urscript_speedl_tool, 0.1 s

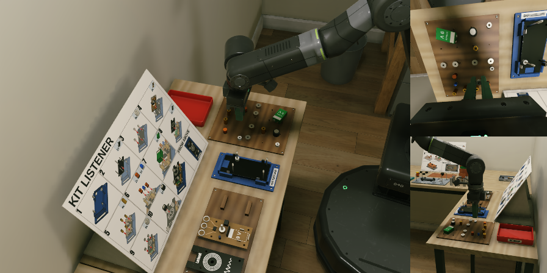R 33 929 825, 0 100 0, -31 0 -95, 11. Camera 995, -6 78 63, 100 8 0

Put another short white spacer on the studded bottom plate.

speedl(in_tool([0.033, 0.240, -0.022, 0.00, 0.00, 0.00]), a=5)
rq_move(255)
